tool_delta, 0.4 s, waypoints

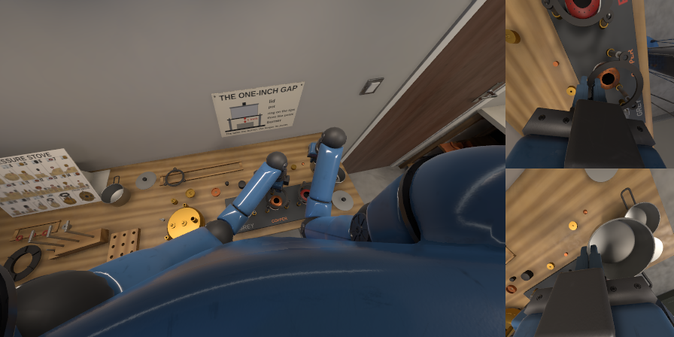R 284 663 423, 5 97 24, 98 0 -22, 5. L 125 741 310, 17 98 -5, -31 0 -95, 12. Base. Camera 859, 0 87 49, 100 0 0

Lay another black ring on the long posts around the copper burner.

R500500499500500500495 L498498520500499500488 B500500500
